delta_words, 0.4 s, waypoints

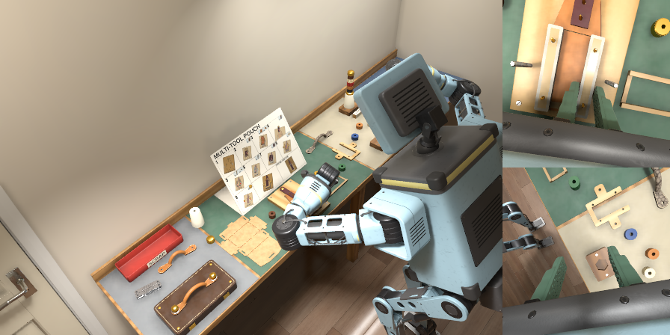R 438 1190 1552, -28 95 -17, -50 1 87, 60. L 120 1370 1228, -23 94 23, 72 1 70, 22. Base. Camera 2213, -7 68 73, 99 11 0

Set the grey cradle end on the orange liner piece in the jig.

R right 0 L right 1 up 5 tipaway 0 open 11 B500500500
